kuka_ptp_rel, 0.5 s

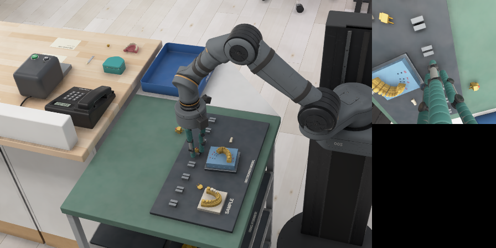R joints 34 58 42 97 -13 48 -130, 176 -484 44, 0 1 -100, 43 -90 -1, 27. Torso joints 776. Base. Camera 1315 -8 1255, -69 -30 -66, -33 94 -9

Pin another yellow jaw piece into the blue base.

PTP_REL {A1 -0.04, A2 0.03, A3 0.51, A4 -0.02, A5 0.15, A6 -0.58, A7 0.18}
GRIP(24.5)
